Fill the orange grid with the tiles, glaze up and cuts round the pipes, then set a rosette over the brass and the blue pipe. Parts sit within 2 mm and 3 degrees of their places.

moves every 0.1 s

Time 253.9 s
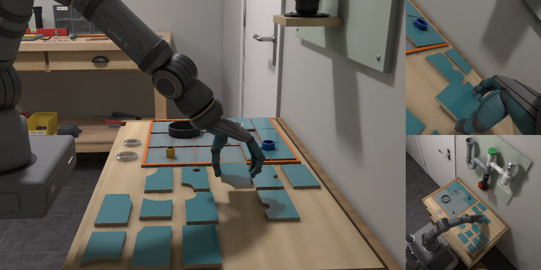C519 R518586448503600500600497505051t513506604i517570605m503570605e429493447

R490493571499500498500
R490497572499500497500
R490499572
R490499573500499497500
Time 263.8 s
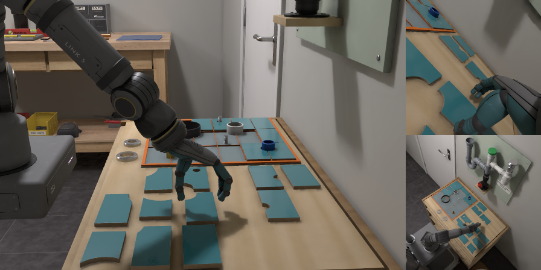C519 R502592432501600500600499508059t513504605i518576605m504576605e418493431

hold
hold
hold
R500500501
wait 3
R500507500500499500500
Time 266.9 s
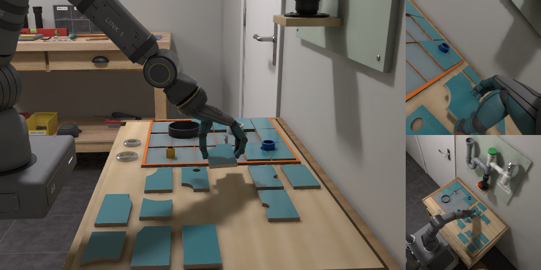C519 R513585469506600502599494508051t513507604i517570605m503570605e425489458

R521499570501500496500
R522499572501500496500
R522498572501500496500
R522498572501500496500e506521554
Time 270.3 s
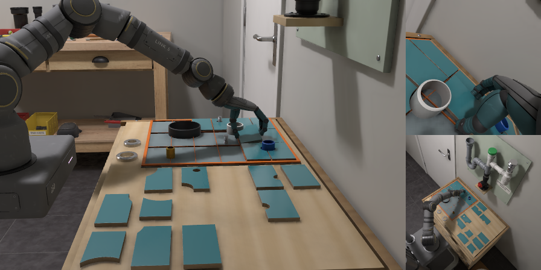C519 R533595532517598504598482504051t513507604i517570605m503570605e433517505

R498503500495500502500
R497503500497500502500t500513499i500492499m500495499
R497502500499500502500t500504500i500497500m500498500
Rt501499500i500501500m500501500
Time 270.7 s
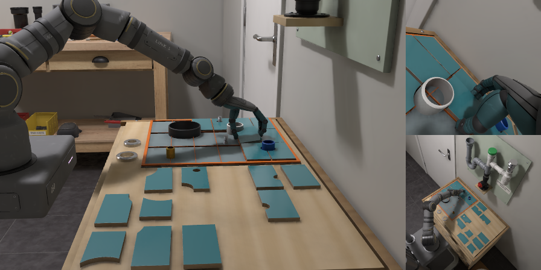C519 R532596532515599500599485505052t513507604i518571605m503572605e433518506

Rt501498500i500501500
Rt501497500i500501500m500501500
Rt501497500i500501500m500501500
Rt501495500i500503500m500503500
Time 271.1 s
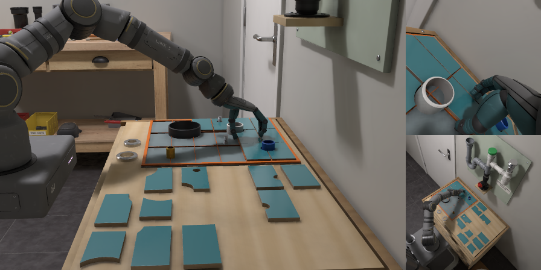C519 R532596532515599500599485505055t513506604i518573605m503574605e433518506

Rt500494500
Rt500494500
Rt500494500
hold
Rt500495499
hold
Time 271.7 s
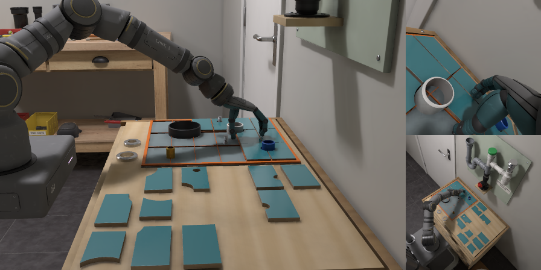C519 R532596532515599500599485505063t513500604i518576605m503576605e433518506

hold
R500488499t499501500
R501476497t499502501
R505467487500499500500t499503501
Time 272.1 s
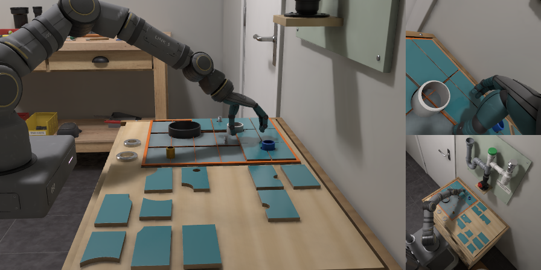C519 R532592532515599500599485505062t513501604i518576605m503576605e432516505

R509469473500499502500
R515478456500499503500t500502500
R520487442500500504500
R523494434500500504500
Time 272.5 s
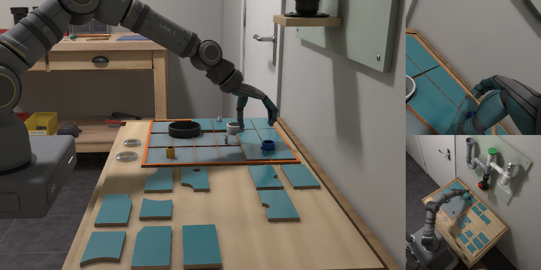C519 R537585518512599500599488506060t513503605i518576605m503576605e436510496

R524497431500499504500
R524498430500499504500
R524499430500499504500
R524502430500499504500
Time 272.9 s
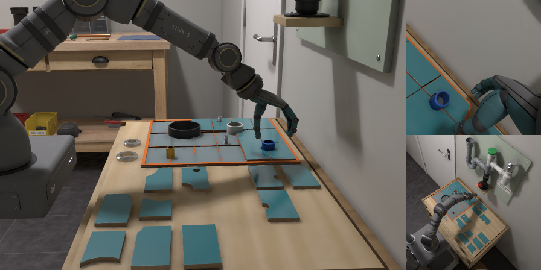C519 R545585496507600500600493507060t513503605i518576605m503576605e444507481

R524505431500499504500
R522512436
R519517444500500503500
R515520457500500503500
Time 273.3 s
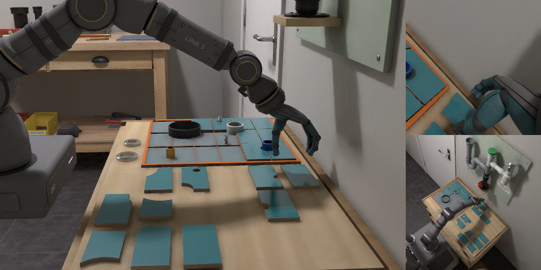C519 R552589475503600500600497508060t513503605i518576605m503576605e452512468

R511517469
R506511482
hold
hold
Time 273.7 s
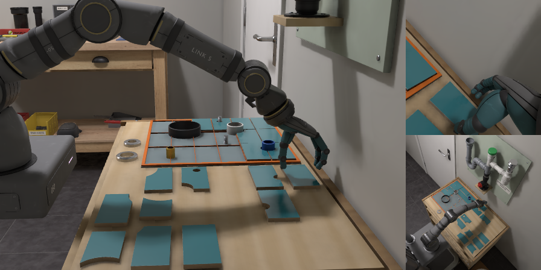C519 R554592469502600500600498508060t513503605i518576605m503576605e455517463

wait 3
R500500501
hold
R499500501
hold
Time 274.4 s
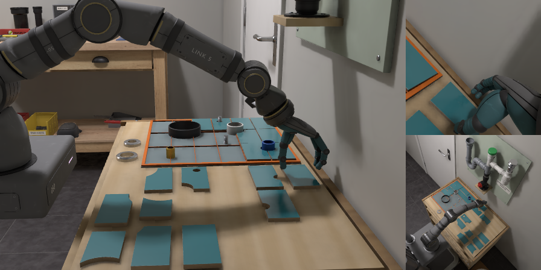C519 R554593470502600500600498508060t513503605i518576605m503576605e455517463

hold
hold
hold
R501507499501499501500
R501513499
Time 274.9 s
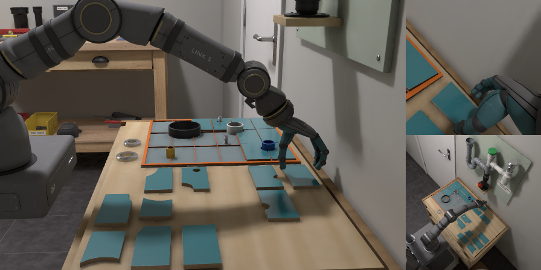C519 R554594470501600500600499508060t513503605i518576605m503576605e455517463

R501517498
R501514498t500502500i500496500m500497500
R500509499t500504500i500494500m500495500
R500505500t500504500i500494500m500495500
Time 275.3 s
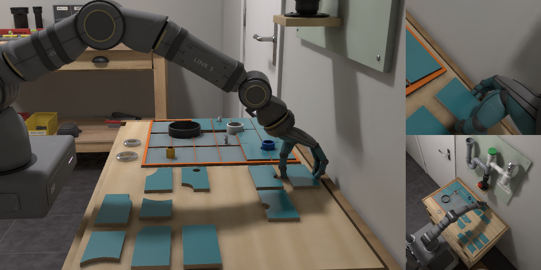C519 R555598469501600501600499508054t513505605i518572605m503573605e457520462

Rt500504500i500494500m500495500
Rt500499500i500500501m500495500
Rt501500500i500499500m501500500
Rt501507500i500495500m500499500
Rt501515499i500491499m500497499
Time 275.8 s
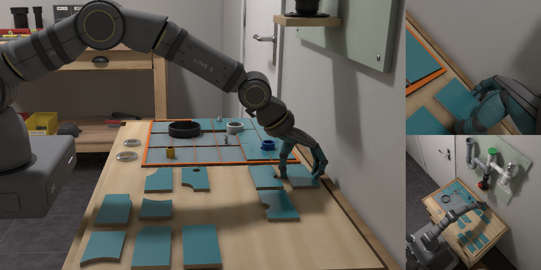C519 R555598469501600501600499508053t513505605i518570605m503571605e457520462

Rt501519499i500489499m500495499
R500497499
R500489499t501518498i500488499m500494499
R496478503
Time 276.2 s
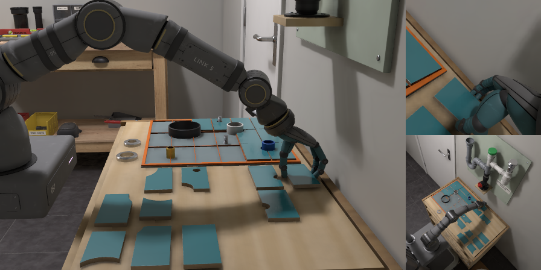C519 R555597469501600501600499508051t513507605i518570605m503571605e457519462

R488465511500500498500i499488499
R476462523501501497500
R466469534501501496500
R458481541502501495500
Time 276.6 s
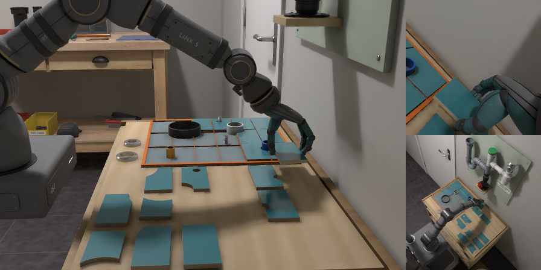C519 R547586477504600501600496508051t513507604i517570605m503570605e450509465

R454491544502501495500
R453497545502501495500
R453500545502501495500
R456503543502500495500
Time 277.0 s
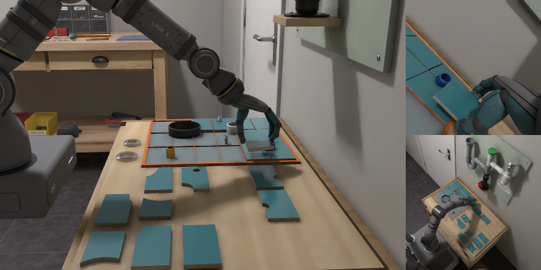C519 R532585492511599504599489506051t513507604i517570605m503570605e438499475

R460505538502500495500
R468506531502501495500
R476505523501501496500
R484503515
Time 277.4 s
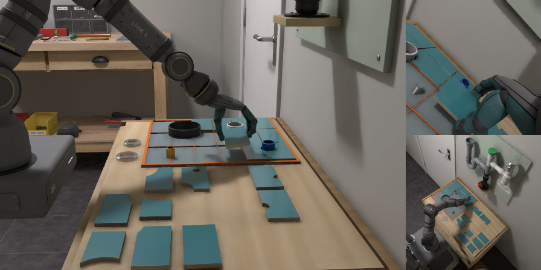C519 R521587502516599506598483505051t513507604i517570605m503570605e428496485

R492501507500500499500
R497500502
hold
hold
R500511500497500500500
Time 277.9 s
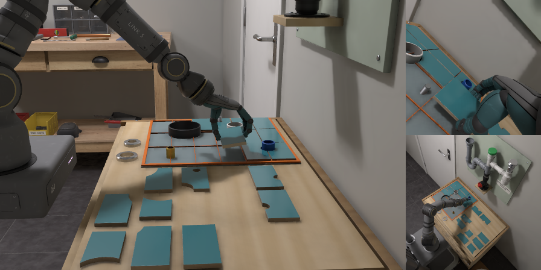C519 R520587503517598506598483506051t513507604i517570605m503570605e426496487

R500520501493499500500
R501524501
R501519500496499499500
R501513499
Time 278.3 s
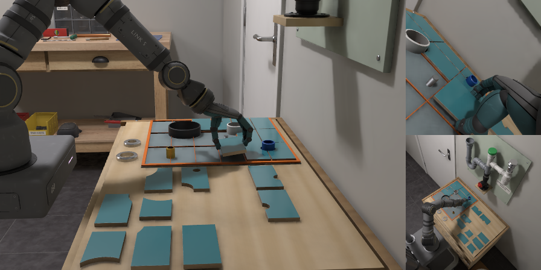C519 R520594504517599500598483507051t513507604i517570605m503570605e428500492

R500508499
R500504501
R500502502
R500503501502500501500
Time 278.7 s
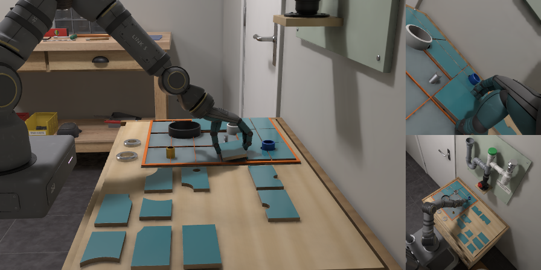C519 R520596504518598499598483508051t512507604i517570605m503570605e428501493

R500503499504500501500
R499503498505500502500
R497502498503500503500t501513499i500491499m500495499
R497502499t500504500i500497500m500498500
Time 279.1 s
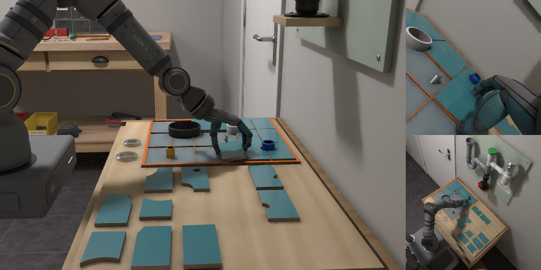C519 R519596504515599503599484507051t512506604i517570605m503570605e430500490

Rt499500500i500501500m500501500
Rt499498500i500501500m500501500
Rt499497500i500501500m500501500
Rt499496500i500501500m500502500
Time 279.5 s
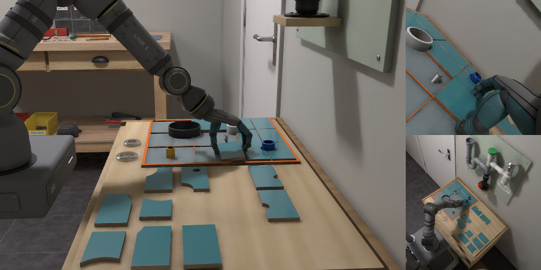C519 R519596504514599504599486507054t512506604i517573605m503573605e430500490

Rt500495500i500503500m500503500
Rt500494500
Rt500494500
hold
Rt500495499
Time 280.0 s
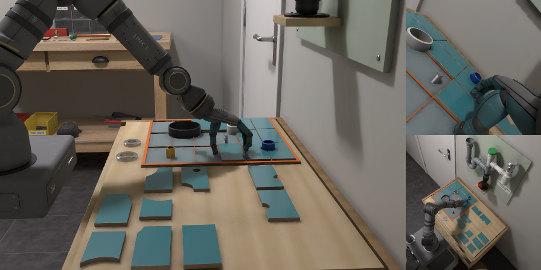C519 R519596504514599504599486507061t511502604i517575605m503576605e430500489

hold
hold
R500489499t501500500m501500500
R499477499500502500500
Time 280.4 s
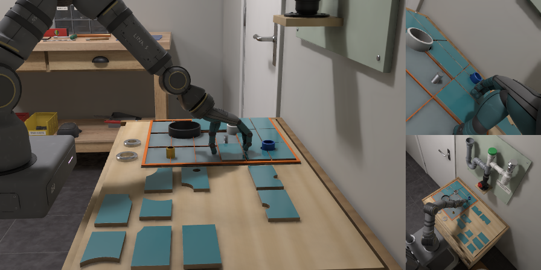C519 R519595504514599503599486507063t512500604i517575605m503576605e430500489

R500471498500511501500t501502501
R500474498500522501500t501502500
R501480500500536502500t500502500
R502483502500546501500
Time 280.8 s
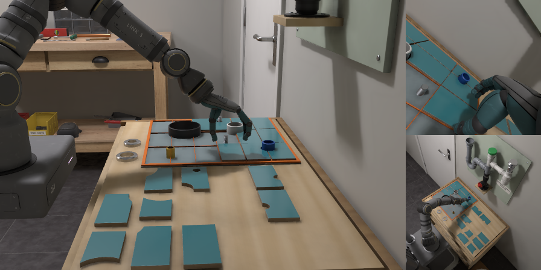C519 R519588503512599500597489481061t513502604i517575605m504576605e421502499

R501487503500553501500
R501491504500555500500
R501496502500556501500
R501499501500555501500
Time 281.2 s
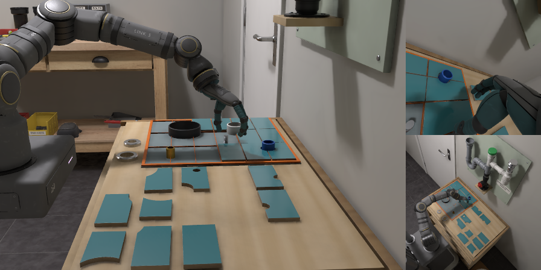C519 R519584504509599494568490428060t513503604i517575605m504576605e417522517

R501501499501556502500
R499501497501556501500
R495501490502556501500
R489500480502555501500
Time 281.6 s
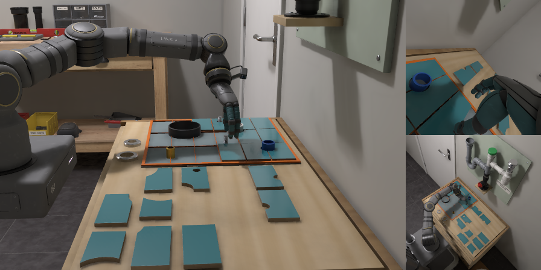C519 R518585503503600492512492401060t513503604i517575605m504576605e433535514

R482500467503555501500
R477499458503555501500
R474499452503556500500
R473499450503556500500e517496480
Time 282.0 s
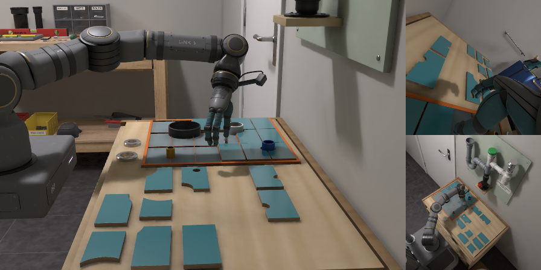C519 R511585490499600495451495413060t513503604i517575605m504576605e444536505

R472503449503556499500e514493482
R472508450503555499500e512489481
R474512454502553499500
R477514460501550499500
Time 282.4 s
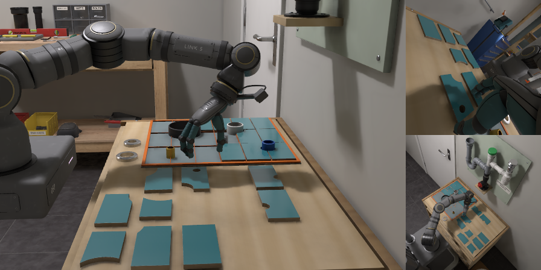C519 R503588474498600499409498458060t513503604i517575605m504576605e448533499

R483516469501542499500
R487516478500533499500
R493512487500520499500
R496506494500510500500
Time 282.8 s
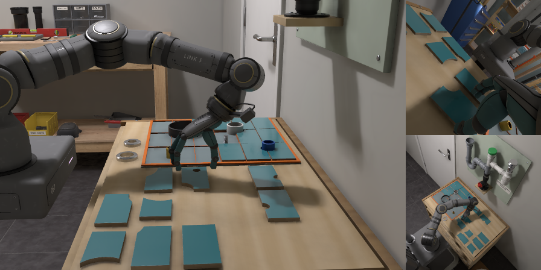C519 R499593467499600499400499493060t513503604i517575605m504576605e451533494

hold
hold
hold
R500506500
R499512500
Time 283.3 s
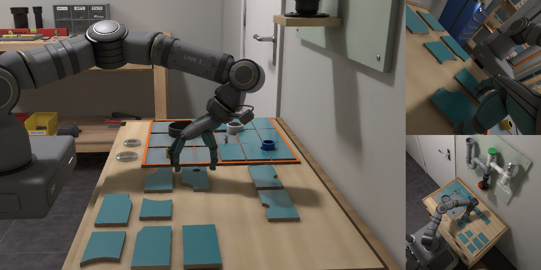C519 R498593467499600500400499494060t513503604i517575605m504576605e452533494

R499516500
R499514499t500504500i500497500m500497500
R500509499t500507500i500495500m500495500
R500505499i500495500m500495500
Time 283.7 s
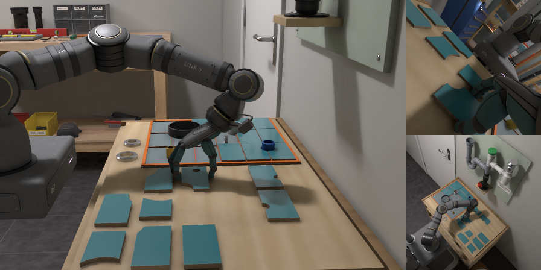C519 R498598467499600500400499494055t513506604i517573605m504573605e452535494

Rt500501500i500495500m500495500
Rt500505500i500497500m500499500
Rt501512500i500494500m500497500
Rt501519499i500491500m500496500
Ri500490499m500495499
Rt501519498i500489499m500494499
R500497499t501518498
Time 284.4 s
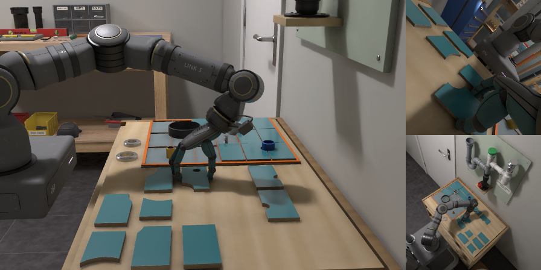C519 R498598467499600500400499494051t513508605i518571605m504572605e452535494

R500489499
R501480503500494501500
R503471511501484501500
R507469521501471502500
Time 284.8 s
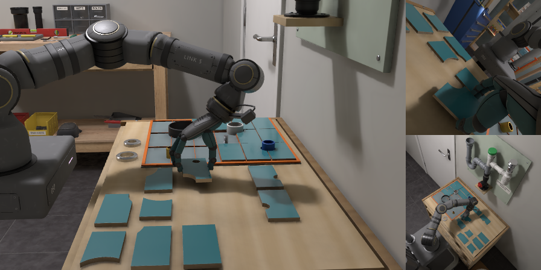C519 R499592469498600500401498484051t513508605i518571605m504572605e451533495

R510470530500459502500e484495520
R512477537500450503500
R513486541499446503500
R513494542499445503500
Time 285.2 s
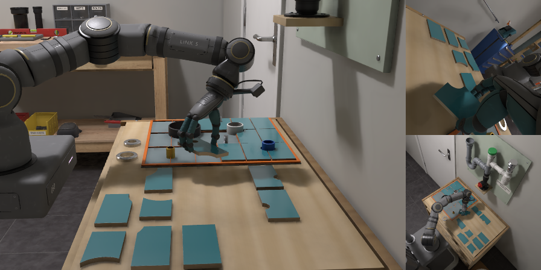C519 R502585480496600498424495435051t513508605i518571605m504572605e445531501

R513498542498445502500
R513499542498445502500
R513499542498445502500
R513499542497445501500
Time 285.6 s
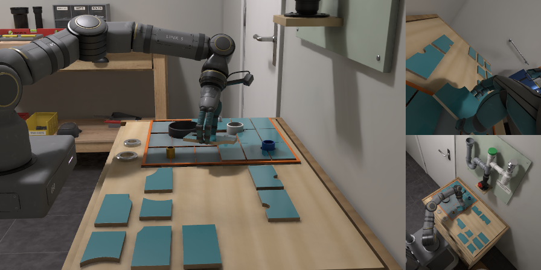C519 R507585494496600493478492403051t513508605i518571605m504572605e436531510

R512499541497445501500e461494523
R512499541497445500500e459493521
R512499541497445500500
R512499541497445499500
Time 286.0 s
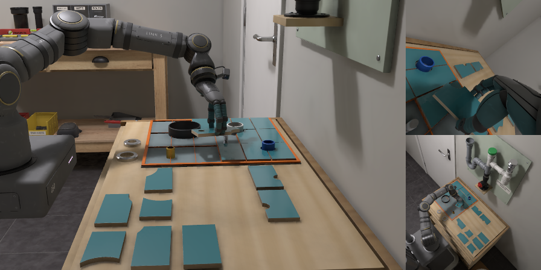C519 R511585508502599489539489409051t513508605i518571605m504572605e423529517

R512500541497445499500
R512501541498445499500
R512502540498445498500
R511503538498446498500
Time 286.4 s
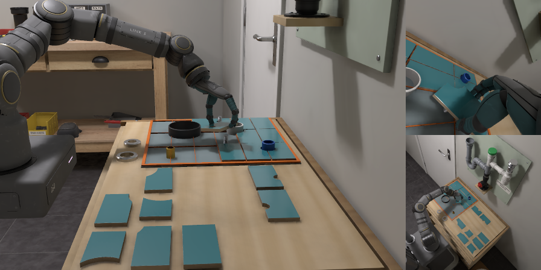C519 R515585522510599489585486450051t513508605i518571605m504572605e414522518

R510503534499447497500
R508503527500453498500
R506504520500462498500
R505503512501474498500
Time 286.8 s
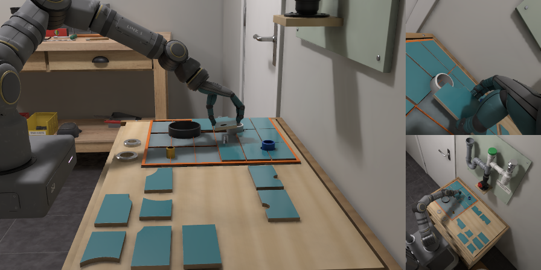C519 R517587532517598494599483499051t513508605i518571605m504572605e415513512

R503502506501486499500
hold
hold
hold
R500499498500500500500
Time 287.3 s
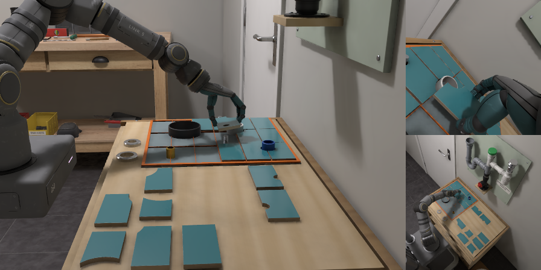C519 R518587533518598497598482507051t513508605i518571605m504572605e417510509

hold
R500501498
R500504497
R499510497501501500500
R500515497
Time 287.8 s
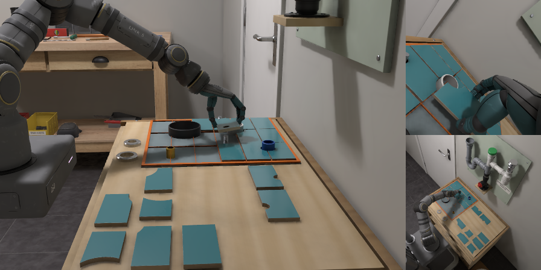C519 R518588532518598497598482507051t513508605i518571605m504572605e417510509

R500518498
R501517498
R501513499
R500509499
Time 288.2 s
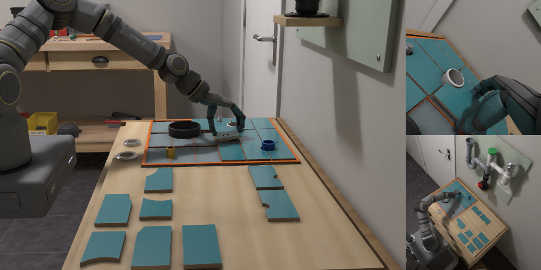C519 R518594532518598497598482506051t513508605i518571605m504572605e418513511

R500505500
R500503501
R500502501501500501500
R500502500503500501500
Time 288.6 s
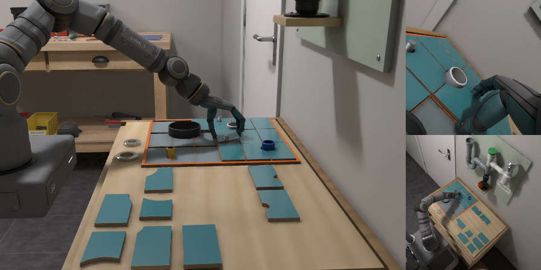C519 R518596532518598497598482506051t512508604i518571605m504572605e419514512

R500502498504500502500
R498502498504500502500
R498501498502500502500t501509500i500494500m500497500
Rt500499500i500499500m500499500
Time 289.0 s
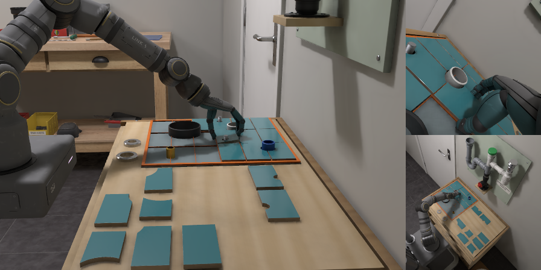C519 R517596532516599501599484506051t512508604i518571605m504572605e420512510

R499501499500500501500i500501500m500501500
Rt500498500i500501500m500501500
Rt500497500i500502500m500502500
Rt500496500i500502500m500502500
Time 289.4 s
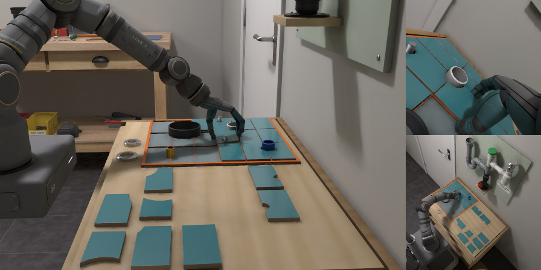C519 R517596532515599501599485506055t512507604i518574605m504574605e421512509

Rt499495500i500502500m500503500
Rt499494500m500501500
hold
Rt500495500
Rt500495500
Rt500496499
Rt500496499
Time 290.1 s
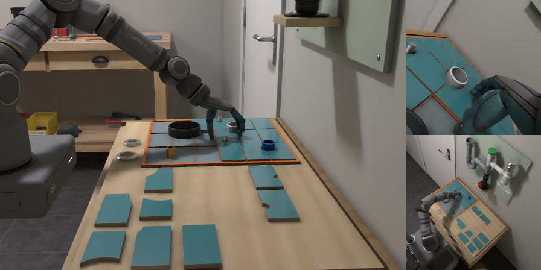C519 R517596532514599501599486506061t512502605i518576605m504576605e421512509

hold
hold
R500488499t500498500
R499476497
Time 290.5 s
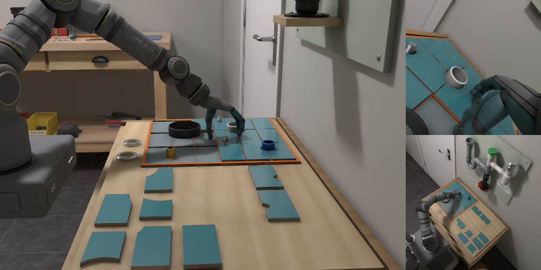C519 R517596532514599501599486506063t512501604i518576605m504576605e420512509

R496468488500500500500t500501500
R491470475t501502500
R486479459500500501500t501503500
R482486447500500502500
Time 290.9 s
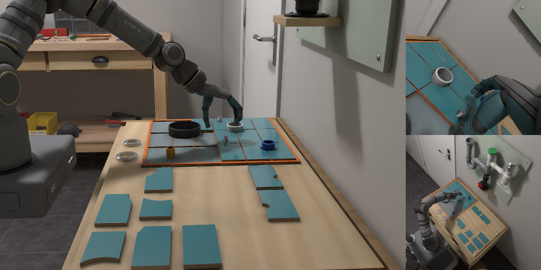C519 R515586526514599501599486506061t512502604i518576605m504576605e417503503

R479494439
R477497437500501502500
R476500436500501502500
R476500436500501503500
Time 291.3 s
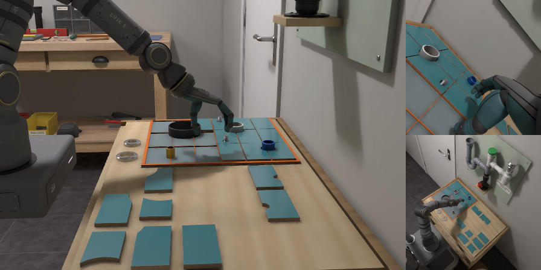C519 R507585503512599501599487505060t513503604i518576605m504576605e415493491

R476500436
R476500436499500503500
R476500436
R476500437499500502500
